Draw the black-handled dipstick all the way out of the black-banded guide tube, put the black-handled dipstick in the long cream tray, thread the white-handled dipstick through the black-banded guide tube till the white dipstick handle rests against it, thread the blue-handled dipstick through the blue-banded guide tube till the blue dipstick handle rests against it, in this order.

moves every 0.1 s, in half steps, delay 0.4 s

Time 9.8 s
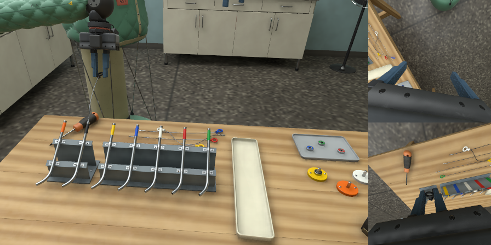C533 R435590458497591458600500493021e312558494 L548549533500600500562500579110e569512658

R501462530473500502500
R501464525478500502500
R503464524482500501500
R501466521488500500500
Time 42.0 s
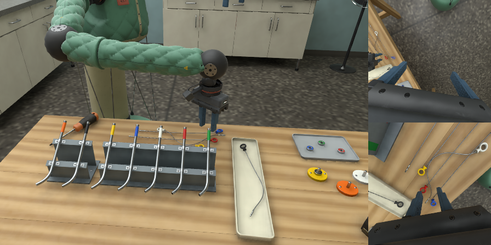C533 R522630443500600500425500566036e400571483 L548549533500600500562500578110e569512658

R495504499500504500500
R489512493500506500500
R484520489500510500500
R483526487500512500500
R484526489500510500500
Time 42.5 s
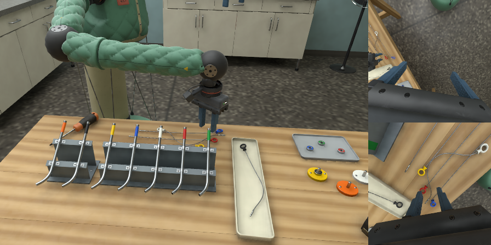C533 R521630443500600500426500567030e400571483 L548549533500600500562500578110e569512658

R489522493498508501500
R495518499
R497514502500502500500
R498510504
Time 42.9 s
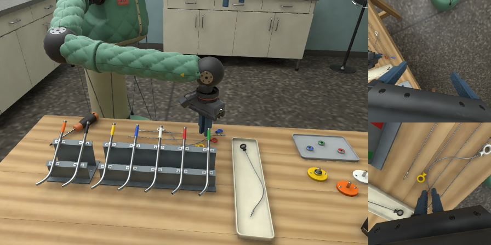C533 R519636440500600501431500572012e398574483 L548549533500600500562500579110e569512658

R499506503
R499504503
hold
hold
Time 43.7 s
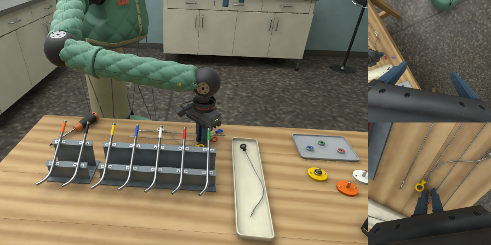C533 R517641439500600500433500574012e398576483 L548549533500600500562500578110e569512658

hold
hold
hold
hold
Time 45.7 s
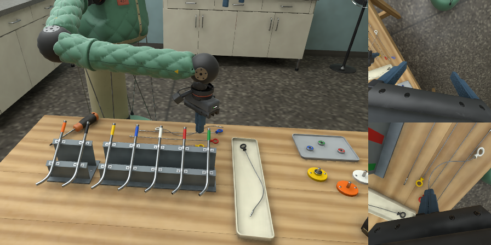C533 R514628440500600500435500576000e393570481 L548549533500600500562500578110e569512658

R472428516500520500500e491476496
R474430515500522500500
R476434514500524500500
R479444512501522502500
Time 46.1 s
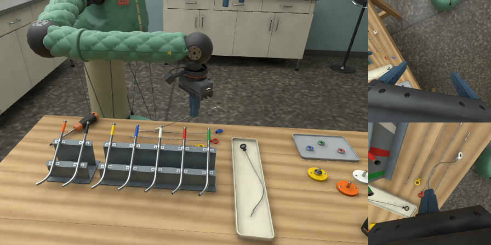C533 R509613443500600500443500582000e386566480 L548549533500600500562500578110e569512658

R485454509501518502500
R489464509500514500500
R491474508500510500500
R493480504500508500500
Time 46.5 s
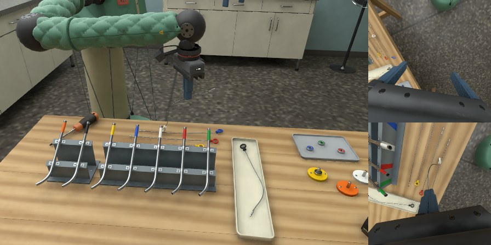C533 R503601445500600500457500590000e381561479 L548549533500600500562500579110e569512658

R496488505
hold
hold
hold
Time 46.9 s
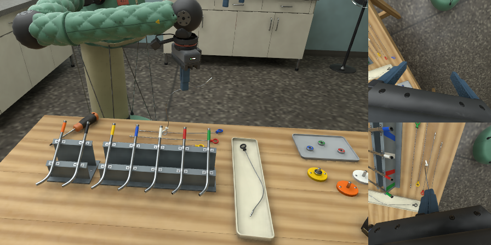C533 R502595446500600500465500594000e380559479 L548549533500600500562500578110e569512658

R499496503
hold
hold
hold
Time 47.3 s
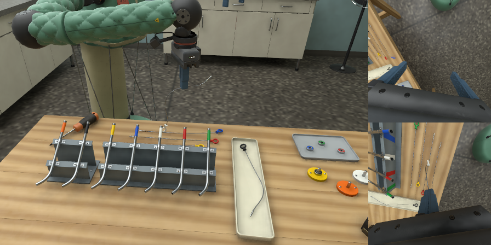C533 R501595446500600500465500594000e380559479 L548549533500600500562500578110e569512658

hold
hold
hold
hold
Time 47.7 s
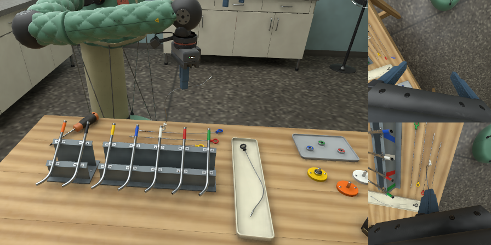C533 R501595446500600500465500594000e380559479 L548549533500600500562500578110e569512658

hold
hold
hold
hold
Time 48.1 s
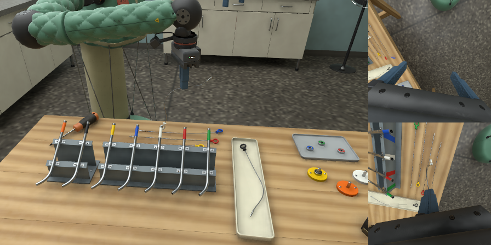C533 R501595446500600500465500594000e380559479 L548549533500600500562500578110e569512658

hold
hold
hold
hold
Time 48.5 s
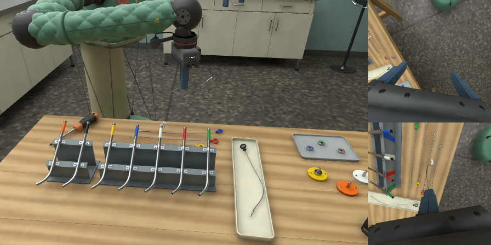C533 R501595446500600500465500594000e380559479 L548549533500600500562500578110e569512658

hold
R497496502501502502500
R492496502504506502500
R486494504507510503500
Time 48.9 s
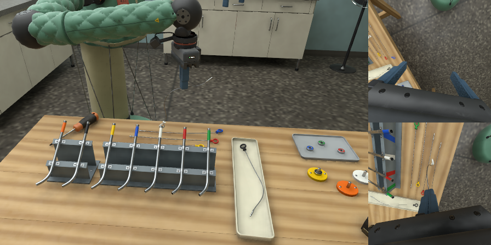C533 R501595446500600500465500594000e380559479 L548549533500600500562500578110e569512658

R481494504508514505500
R477494504511518507500
R470494504515524510500
R464494505518528510500
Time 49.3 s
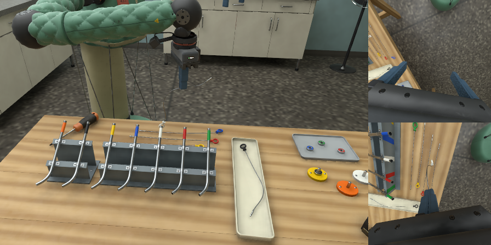C533 R500595446499600503469497595000e379559479 L548549533500600500562500578110e569512658

R459494506521532511500e503506501
R455494506524538513500e498504501
R452492505525540515500e496494500
R452490505525540515500e493488500
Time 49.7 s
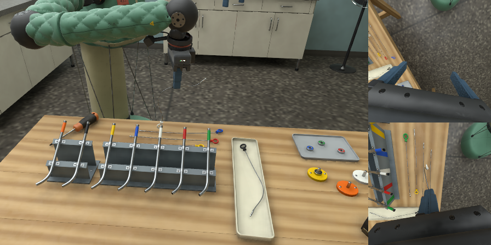C533 R494594447494599514486486598000e378560479 L548549533500600500562500578110e569512658

R449488505525542515500e488496500
R450490506525542515500e487508501
R452492505525542515500e487512501
R454490504528542516500e483512503
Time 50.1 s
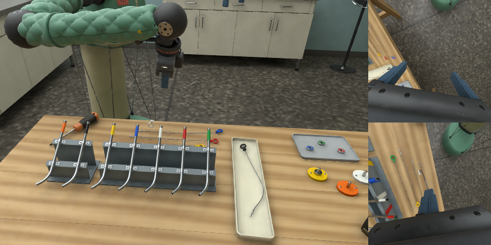C533 R483593447491593536520466592000e372557479 L548549533500600500562500578110e569512658

R453490503528542516500
R453492503525542515500
R453492503525540515500
R452490501527542514500
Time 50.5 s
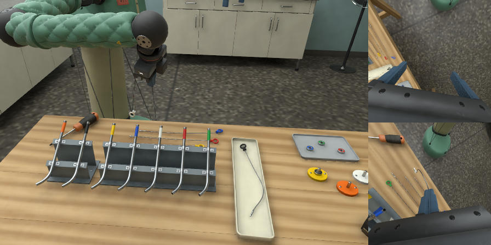C533 R474592448495584553547455576000e365558479 L548549533500600500562500578110e569512658

R452492498525542515500
R451494496525542515500
R453494495527542514500
R452496494527542514500
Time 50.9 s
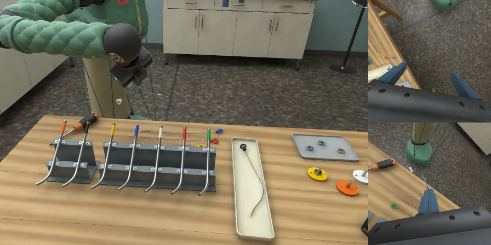C533 R464591448505572569572450547000e354560480 L548549533500600500562500578110e569512658

R451496492525542515500
R452498489525540515500
R452496489525540515500
R455498492524538513500
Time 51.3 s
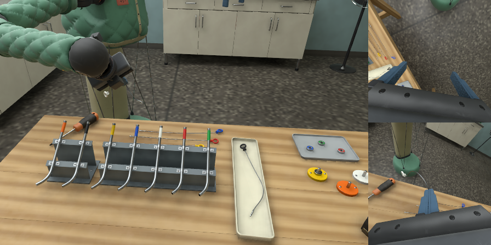C533 R453591446521559578587453512000e341561483 L548549533500600500562500578110e569512658

R460498491522536513500
R464498491518530510500
R470496492516524507500
R475498494513520506500
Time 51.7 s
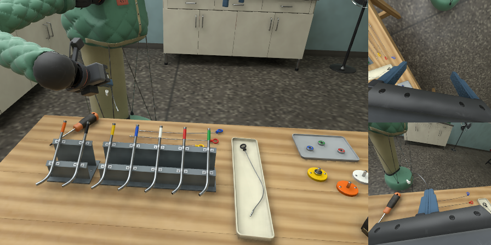C533 R443591443539548579590463478000e328561487 L547549533500600500562500578110e569512658

R481498495510518506500
R486496499508512505500
R491496501504508502500
R497496502
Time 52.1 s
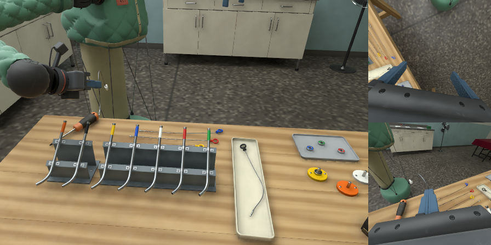C533 R437592441551541576586473457000e319559491 L548549533500600500562500578110e569512658

hold
hold
hold
hold
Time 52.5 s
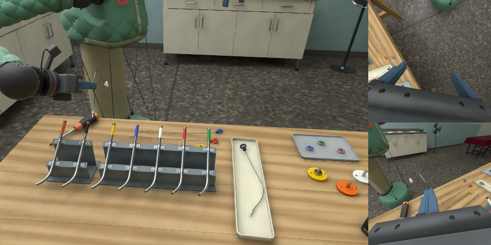C533 R435592441555540573583477450000e316558492 L548549533500600500562500578110e569512658

hold
hold
hold
hold
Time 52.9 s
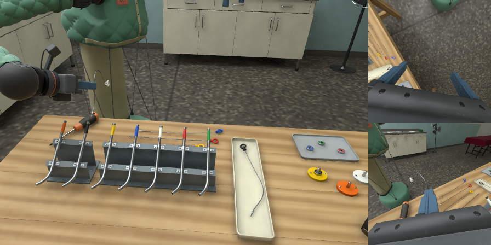C533 R435592441555540573583477450000e316558492 L548549533500600500562500578110e569512658

hold
hold
hold
hold
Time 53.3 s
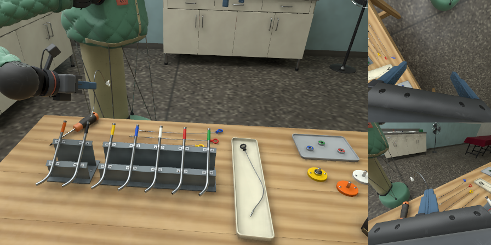C533 R435592441555540573583477450000e316558492 L548549533500600500562500578110e569512658

hold
hold
hold
hold
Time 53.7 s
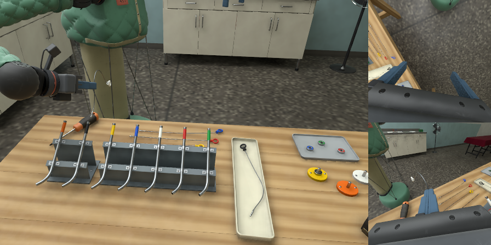C533 R435592441555540573583477450000e316558492 L548549533500600500562500578110e569512658

hold
hold
hold
hold
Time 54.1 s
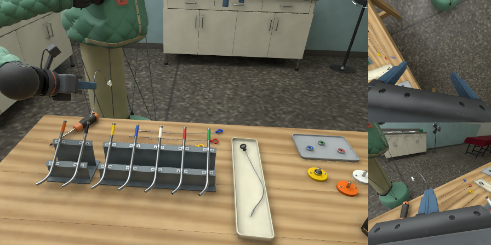C533 R435592441555540573583477450000e316558492 L548549533500600500562500578110e569512658

R498496501503502501500
R498496497505504501500
R499498491508506502500
R500498488510506501500
R500500488507504500500
R498502489503502501500
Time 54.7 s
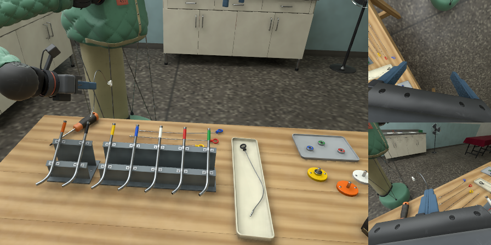C533 R435592440556538573583478448000e316558492 L548549533500600500562500578110e569512658

R499502491
R499500491
R499500487
R500498484
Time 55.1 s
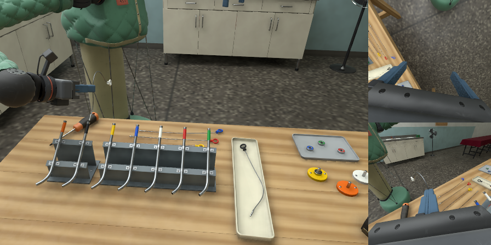C533 R435593437558535574581481445000e318560491 L548549533500600500562500578110e569512658

R499500482494500501500
R498502485487500501500
R498508489477500500500
R498512497469498500500
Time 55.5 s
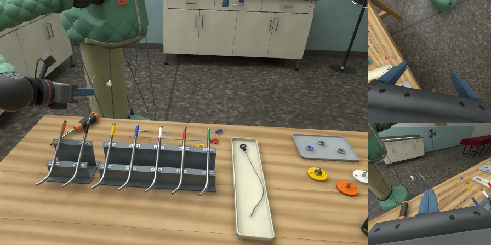C533 R434594433558535574581482445000e320561490 L548549533500600500562500578110e569512658

R498514501463498501500
R499516505462500502500
R499518505462500502500
R498518501462500502500
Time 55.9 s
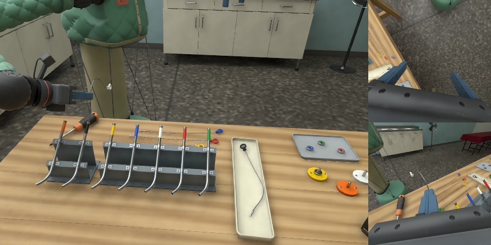C533 R434596430557546568582474449000e320560490 L548549533500600500562500578110e569512658

R499518498463500501500
R498520497466500502500
R498520492470500501500
R499518487479498501500
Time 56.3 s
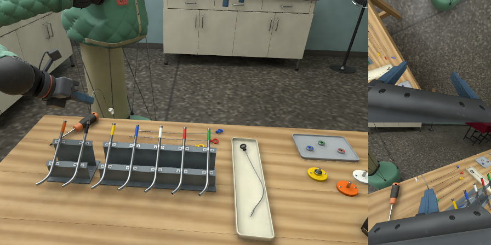C533 R434601431556564553583462458000e314557493 L548549534500600500562500579110e569512658

R500514484488500500500
R499514482496500500500
R499512482
R499510482
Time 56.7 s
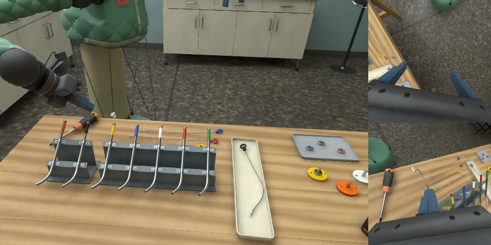C533 R434605428555574539583455468000e311556494 L548549533500600500562500579110e569512658

R498506489e529504485
R499502494e523504491
R499494498
hold
